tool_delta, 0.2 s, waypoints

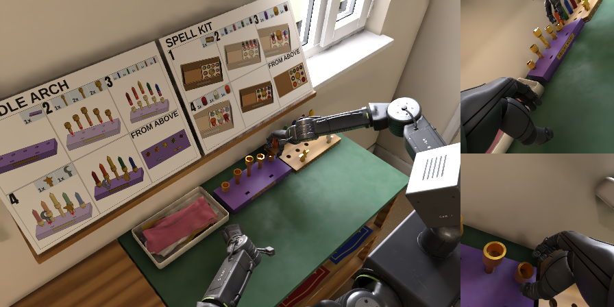R 161 1006 988, -22 97 -8, -43 -2 90, 43, tips 13 12 105, 20 67 105, 5 67 105, -8 34 55, -18 33 50. L 19 1022 608, -4 99 16, 23 17 -96, 38, tips 13 -14 105, 18 -64 105, 3 -64 105, -10 -65 102, -23 -67 92. Base. Camera 1091, 0 72 70, 100 0 0

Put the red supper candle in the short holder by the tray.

R483497475497510514499t500501500i500499500m500500500r500501499l500500500 L500500500500500498499t500500500i500501500m500501500r500501500l500500500 B500500500
